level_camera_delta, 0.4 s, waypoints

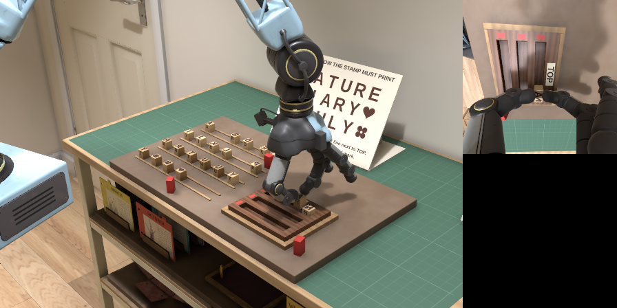R 99 629 1039, 3 100 2, 76 -4 65, 11, tips 0 -20 158, 30 112 167, 0 14 160, -30 113 166. Camera 695, -2 46 89, 100 5 0

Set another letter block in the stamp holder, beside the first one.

R502508499500500500489t500501499i500501500m500497499r500500500
